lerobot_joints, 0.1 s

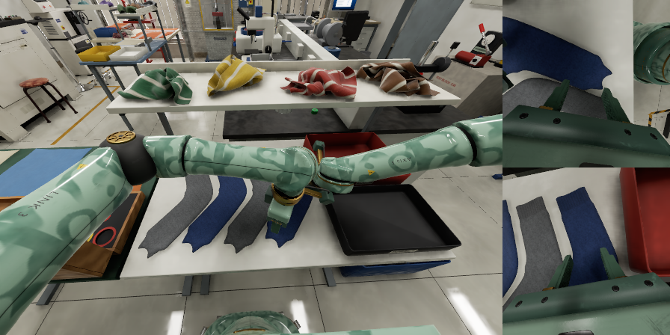R joints 111 42 -132 120 -162 59 -99, 527 -185 44, 58 12 -80, 16 -99 -2, 52. L joints 91 -3 -95 94 113 -104 13, 377 -93 63, 0 0 -100, -89 46 1, 61. Torso joints 270. Base. Head -3 48. Camera 173 -4 503, 67 -3 -74, -5 -100 0
{"right_j1.pos": 111.1, "right_j2.pos": 42.3, "right_j3.pos": -131.5, "right_j4.pos": 120.2, "right_j5.pos": -162.3, "right_j6.pos": 59.1, "right_j7.pos": -98.6, "right_grip.pos": 47, "left_j1.pos": 91.1, "left_j2.pos": -3.4, "left_j3.pos": -95.3, "left_j4.pos": 94.0, "left_j5.pos": 113.4, "left_j6.pos": -104.2, "left_j7.pos": 13.4, "left_grip.pos": 55, "t1.pos": 270.3, "forward.pos": 0.0, "left.pos": 0.0, "turn_left.pos": 0.0, "pan.pos": -2.9, "tilt.pos": 47.9}

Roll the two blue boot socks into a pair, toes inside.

{"right_j1.pos": 108.4, "right_j2.pos": 42.3, "right_j3.pos": -127.3, "right_j4.pos": 115.3, "right_j5.pos": -157.8, "right_j6.pos": 55.2, "right_j7.pos": -106.3, "right_grip.pos": 47, "left_j1.pos": 91.1, "left_j2.pos": -3.3, "left_j3.pos": -95.3, "left_j4.pos": 94.1, "left_j5.pos": 113.4, "left_j6.pos": -104.2, "left_j7.pos": 13.5, "left_grip.pos": 55, "t1.pos": 269.9, "forward.pos": 0.0, "left.pos": 0.0, "turn_left.pos": 0.0, "pan.pos": -3.1, "tilt.pos": 48.0}
